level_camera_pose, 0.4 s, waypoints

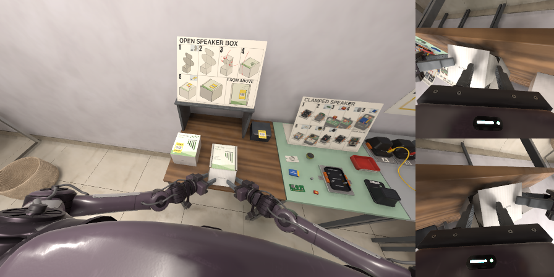R 130 698 266, -48 55 68, -88 -31 -37, 46. L 11 698 283, 65 55 52, -74 31 60, 46. Base. Head 10 52. Camera 746, 0 79 62, 100 0 0
R533674317452555568412469463046 L503674321565555552426531560046 B500500500 E500500

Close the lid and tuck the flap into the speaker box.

R533675317452555568412469463046 L503675321565555552426531560046
